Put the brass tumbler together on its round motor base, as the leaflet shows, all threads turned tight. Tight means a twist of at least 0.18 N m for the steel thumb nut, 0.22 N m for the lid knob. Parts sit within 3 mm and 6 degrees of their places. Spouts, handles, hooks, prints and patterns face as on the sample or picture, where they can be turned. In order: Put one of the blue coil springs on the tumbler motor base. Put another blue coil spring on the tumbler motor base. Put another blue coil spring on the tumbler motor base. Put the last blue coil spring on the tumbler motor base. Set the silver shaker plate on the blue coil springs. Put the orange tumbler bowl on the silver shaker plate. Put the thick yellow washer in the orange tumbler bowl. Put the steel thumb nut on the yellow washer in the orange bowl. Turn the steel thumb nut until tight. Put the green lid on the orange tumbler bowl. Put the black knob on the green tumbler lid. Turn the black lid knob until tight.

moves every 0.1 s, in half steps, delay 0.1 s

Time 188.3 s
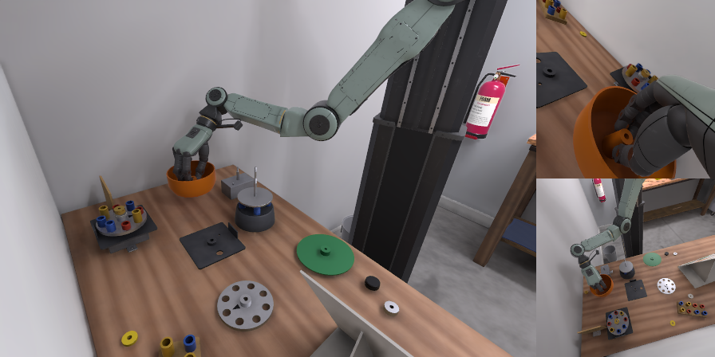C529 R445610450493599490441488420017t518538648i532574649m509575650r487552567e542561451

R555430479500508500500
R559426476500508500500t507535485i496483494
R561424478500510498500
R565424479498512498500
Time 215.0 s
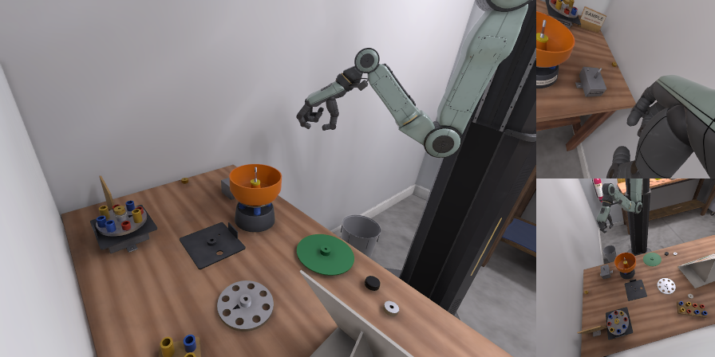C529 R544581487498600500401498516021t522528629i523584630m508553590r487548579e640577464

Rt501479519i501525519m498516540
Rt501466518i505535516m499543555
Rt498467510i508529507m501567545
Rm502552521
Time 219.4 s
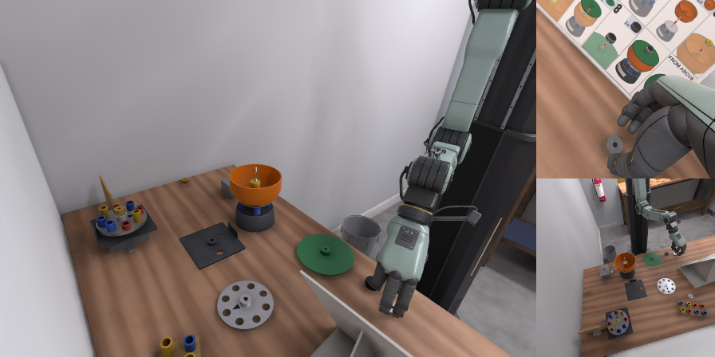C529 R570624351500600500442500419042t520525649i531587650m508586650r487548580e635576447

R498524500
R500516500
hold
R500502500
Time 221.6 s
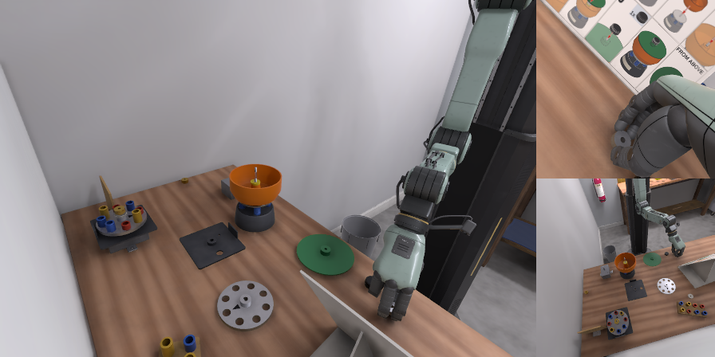C529 R570629351500600500442500419020t519536649i531575650m508576649r487549575e636576447

R471448531500490500500t502515496i498491498r500501497
R453448548500484500500t502516496m499493498r500501497
R438452563500478500500r500501497
R431456570500474500500r500501497
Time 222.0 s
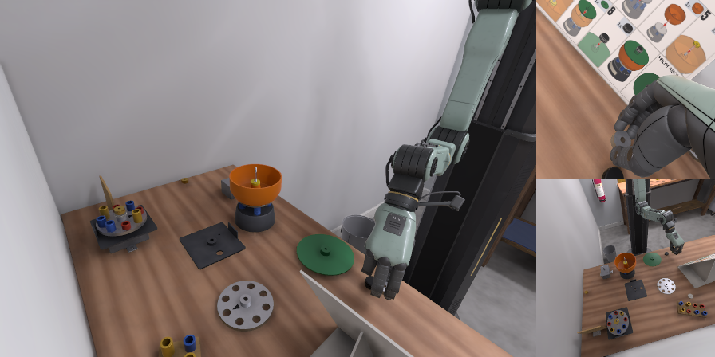C529 R564618358500600500449500414020t520536649i531575650m508576649r487549571e634576448

R431458570502474500500
R429456571502474500500
R429456571502474500500r500502499
R429458571502476498500
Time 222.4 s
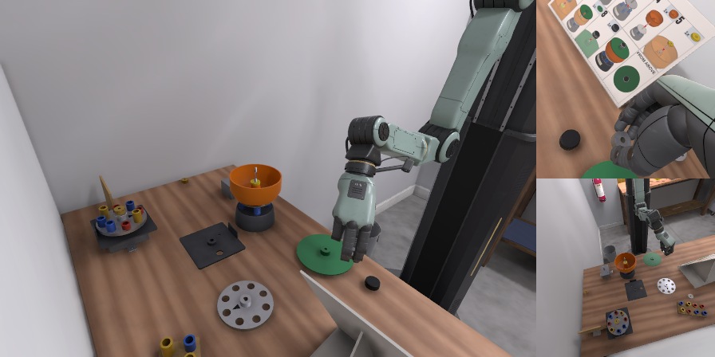C529 R548608374500600500467499406020t520536649i531575651m507576650r487550568e624574448

R431458572502476498500
R431456572502474500500
R429456571502474500500
R429458571500476500500
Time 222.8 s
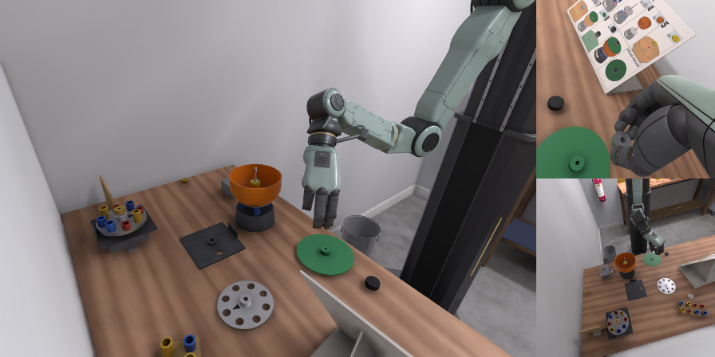C529 R533599390500600500486500401020t520536649i531575651m507576650r487552568e609569448

R431458570500476500500
R431456570502474500500
R431456570502474500500
R431458570502476500500
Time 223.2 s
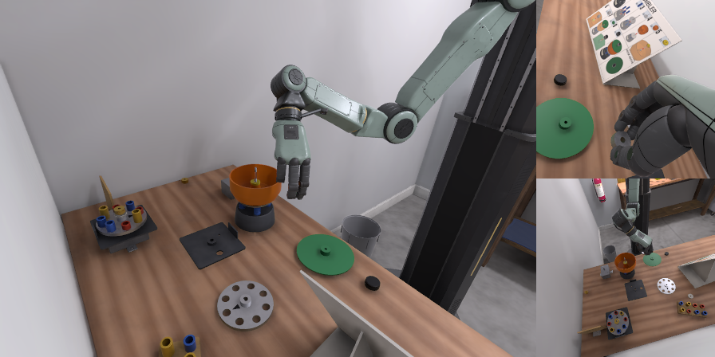C529 R517589406500600499506499400020t520536649i531575651m507576650r487552568e590560451

R431460570502476500500
R433466570502476500500
R438474565500478500500
R453484548500484502500
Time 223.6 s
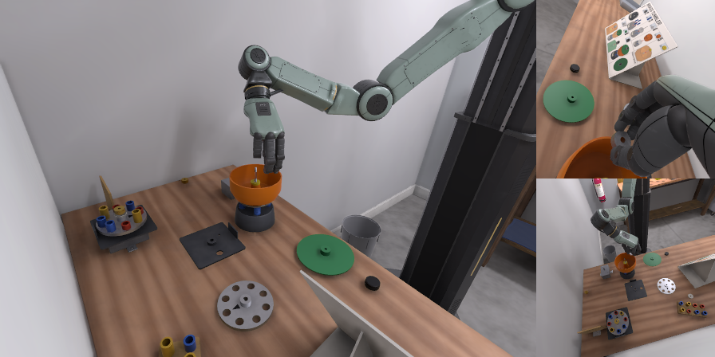C529 R502581421501600500525500403020t520536649i531575651m507575650r487552568e572545456

R470494529502490502500
R488500512
hold
hold
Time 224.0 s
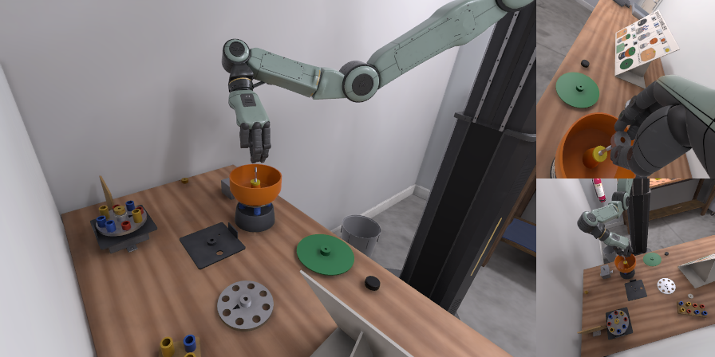C529 R494579429500600500533500406020t520536649i531575651m507575650r487552568e564535459

R500498500
R500500500
R500508500
R500518498
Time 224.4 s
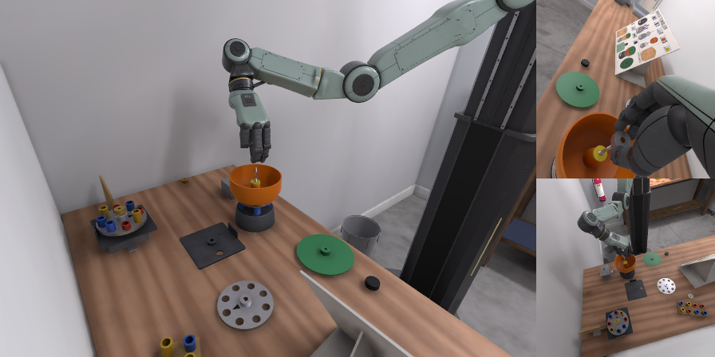C529 R494579429500600500533500406020t520536649i531575651m507575650r487552568e564535459

R500522498
R500524498t501515496i498490497
R500526500
R500528500
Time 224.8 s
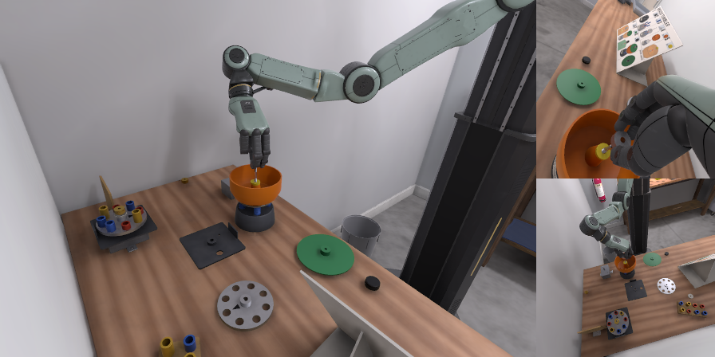C529 R494584429500600500533500406020t520536649i531575651m507575650r487552568e564535459

R500536500
R502542500
R500534500
R500520500
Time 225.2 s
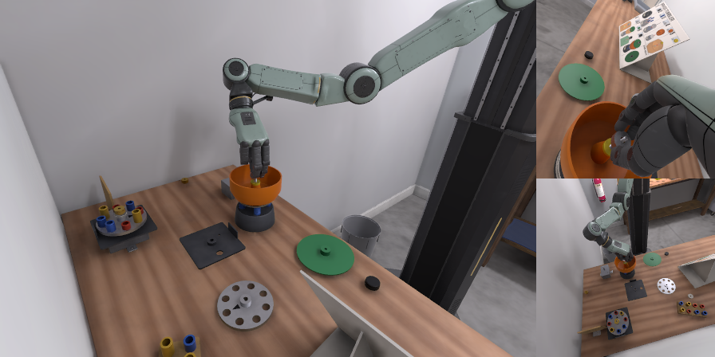C529 R494592429500600500533500406020t520536649i531575651m507575650r487552568e565536459

R500508500
hold
hold
R500504500500506500500t501524492i498486495m500490496r500499500
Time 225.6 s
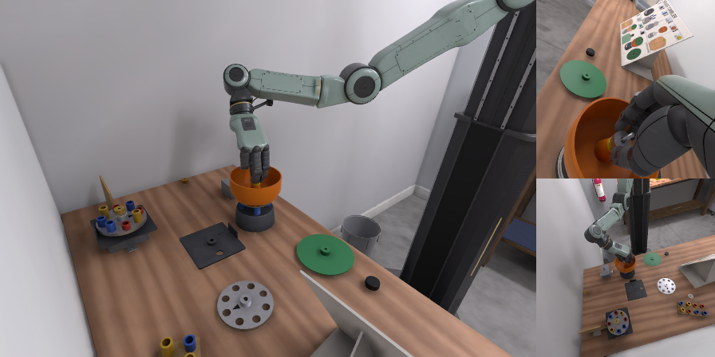C529 R494594429500600500533500406020t520535649i531575650m507575650r487552568e565536459

R500502500500512500500t502532488i498482493m500487494
R500502500500522500500t503533488m500486494
R500502500500534500500i497482494
R500502500500552500500
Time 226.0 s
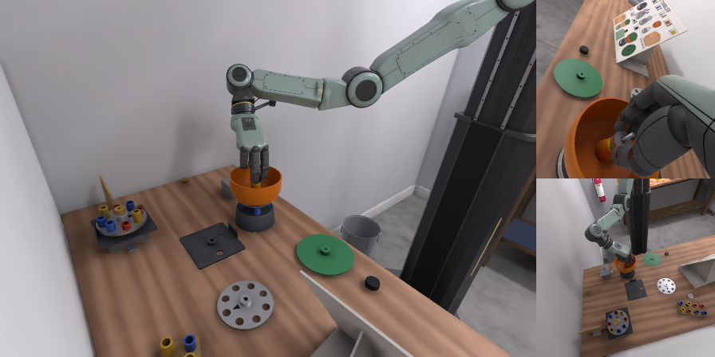C529 R494594429500600500524500403019t518536649i532573650m508575649r487551568e568540460

R498502500500564500500
R500502500500572500500
R500504500500578500500
R500504502500578502500t505533488r500501500
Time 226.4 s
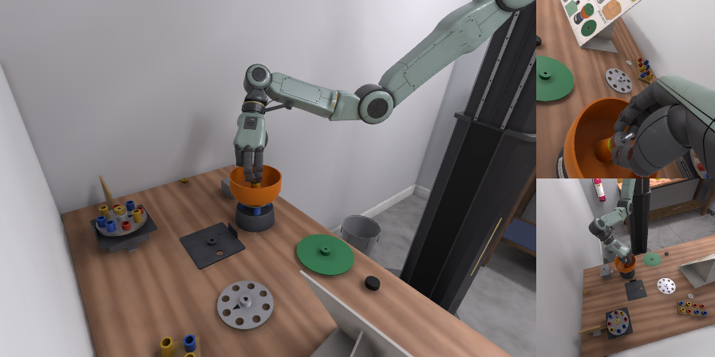C529 R494594429501600500479500402019t518536649i531573650m508575649r487551568e580552461

R500502502500578502500
R500504502500578500500
R500504502500574500500
R500502500500572502500
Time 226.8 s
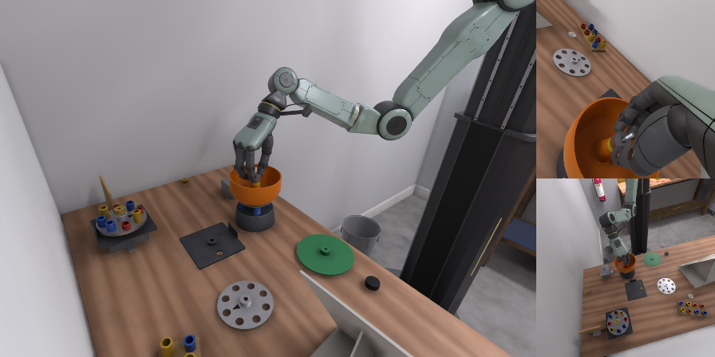C529 R494594429501600500427500431019t518536649i531574650m508575649r487552568e594563459

R500502500502572500500
R500504502502570500500t506533487
R502504502502570500500
R502502502502570500500
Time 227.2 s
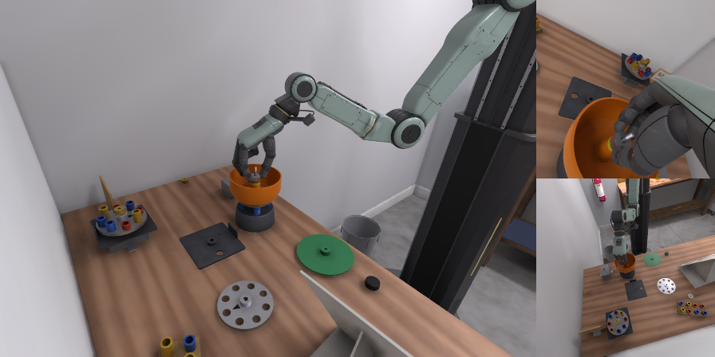C529 R494594429500600499401500485019t519536649i531574650m508575649r487552568e603567453

R502504500502570500500
R502504500502572500500
R502504500502572500500
R500504500502574500500t504532488i496481493
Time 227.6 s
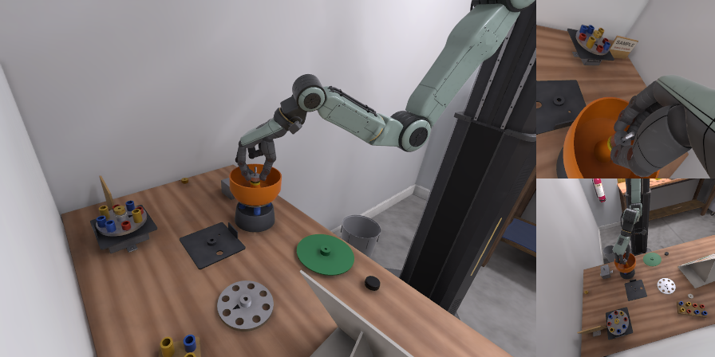C529 R494594429500600499405500532019t520537649i532574651m508575649r487552568e602566448

R500504500500576498500
R502504500500578498500
R502504498502580498500
R502504498502580498500
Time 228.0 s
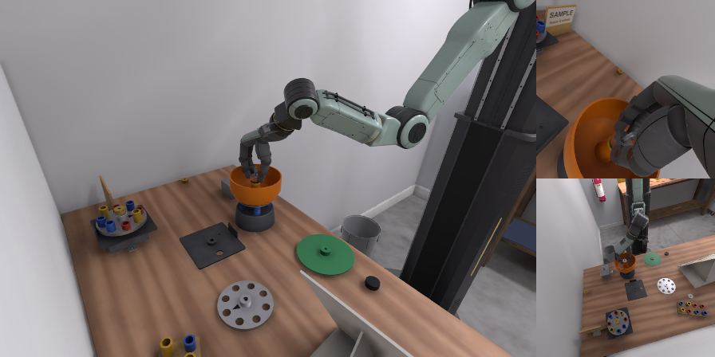C529 R494594429499600499439500579019t520536649i531575651m508575649r487552568e594560440

R502504498502572498500
R502502500500562498500
R502502500500546498500
R502502500499532496500
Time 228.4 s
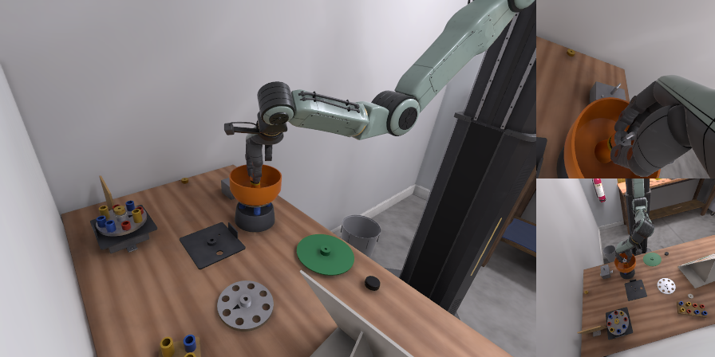C529 R494594429499600500489500599019t520536649i531575651m508575649r487552568e581548433

R502502500500518498500
hold
hold
Rt503529489i497482493m499487494
